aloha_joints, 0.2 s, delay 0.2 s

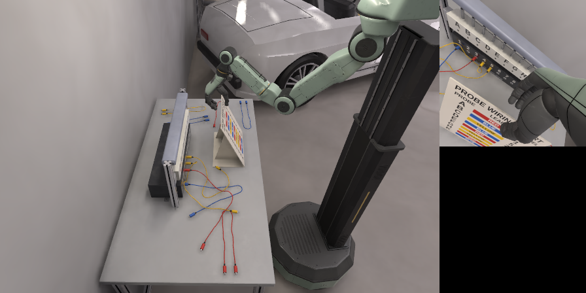R joints 34 32 93 8 -109 -22, 577 -290 1132, -34 5 -94, 93 -12 -34, 42, tips 19 25 149, 27 86 150, 5 87 150, -16 88 145. Torso joints 841. Base. Camera 705 922 1977, -7 -73 -68, -99 11 -1
[0.588, 0.552, 1.615, 0.140, -1.894, -0.392, 0.36, 0.019, 0.025, 0.149, 0.027, 0.086, 0.150, 0.005, 0.087, 0.150, -0.016, 0.088, 0.145, 0.841, 0.000, 0.000, 0.000]

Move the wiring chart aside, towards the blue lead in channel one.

[0.593, 0.498, 1.609, 0.141, -1.838, -0.412, 0.37, 0.019, 0.025, 0.149, 0.027, 0.086, 0.150, 0.005, 0.087, 0.150, -0.016, 0.088, 0.146, 0.841, 0.000, 0.000, 0.000]
